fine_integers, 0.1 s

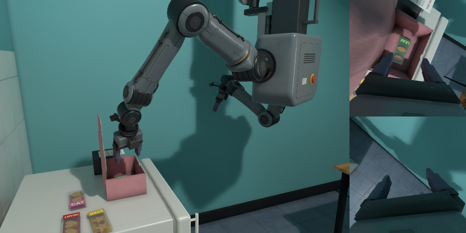R 579 -331 1019, 46 -7 -89, 39 -88 28, 94. L 356 579 988, 41 -20 -89, -21 -97 12, 76. Camera -428 1124 1355, 68 -70 -22, -72 -69 -2
57895,-33079,101898,28013,6819,6502,9400,35573,57886,98803,28923,-2699,6496,7615

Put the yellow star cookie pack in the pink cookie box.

57882,-33081,101878,28008,6815,6495,9400,31398,57883,99095,28386,1540,6122,7615
